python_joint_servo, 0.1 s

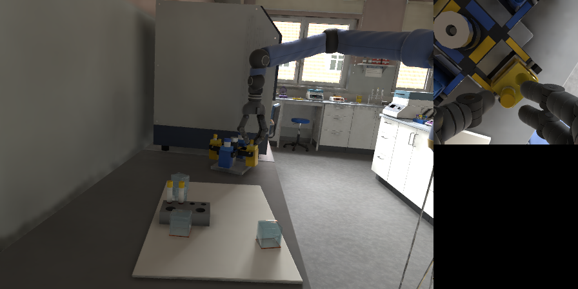R joints 112 68 -126 101 -74 6 -74, 678 -589 165, -2 1 -100, -97 -25 1, 27, tips 0 -24 177, 15 25 178, -15 26 179. Torso joints 822. Base. Camera 922 786 463, -6 -97 -24, -100 4 7
arm.servo_j([1.961, 1.185, -2.206, 1.757, -1.289, 0.097, -1.289])
arm.gripper.move(0.027)
arm.move_thumb(0.000, -0.024, 0.177)
arm.move_index(0.015, 0.025, 0.178)
arm.move_middle(-0.015, 0.026, 0.179)
torso.move(0.822)
base.move(0.000, 0.000, 0.000)

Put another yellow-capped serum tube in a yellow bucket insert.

arm.servo_j([1.982, 1.176, -2.188, 1.764, -1.323, 0.114, -1.285])
arm.gripper.move(0.022)
arm.move_thumb(0.000, -0.022, 0.177)
arm.move_index(0.015, 0.022, 0.178)
arm.move_middle(-0.015, 0.022, 0.178)
